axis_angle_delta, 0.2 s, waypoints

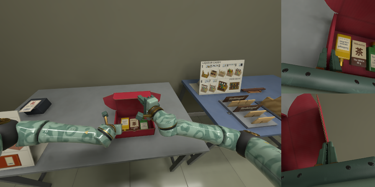R 527 -40 250, 90 43 -12, 14 -2 99, 2. L 474 122 71, 64 0 -77, 0 -100 0, 9. Base. Camera 151 -8 602, 76 -7 -65, -9 -100 0

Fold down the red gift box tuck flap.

right position: 0.1 -0.2 -3.3; rotation: -0.01 -1.00 -0.02 16.5; gripper: 0.0
left position: 0.1 0.1 -0.1; rotation: -0.03 -0.02 -1.00 0.3; gripper: 0.7
base: 0.0 0.0 -0.1
